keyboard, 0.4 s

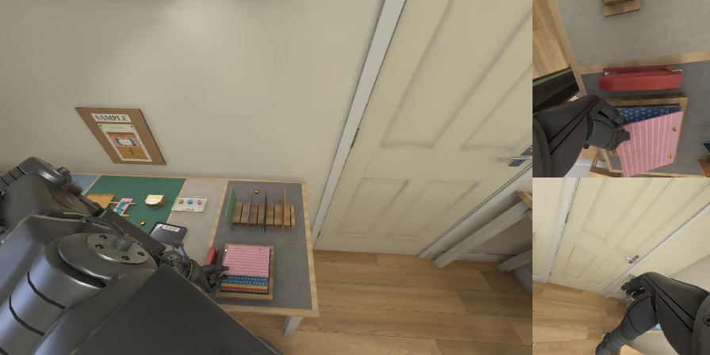R 527 196 -1, 0 100 0, 54 0 84, 81, tips 13 -10 103, 18 89 104, 3 90 105, -11 90 102, -24 88 86. L -129 674 240, 84 33 42, 16 -90 40, 0, tips 12 -36 103, 20 -43 106, 5 -44 105, -8 -35 47, -18 -35 42. Base. Head 33 46. Camera 739, 0 72 69, 100 0 0

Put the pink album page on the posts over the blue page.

L> r4 thumb -8 40 29 index 6 -24 13 middle 2 -22 15 ring 0 1 0
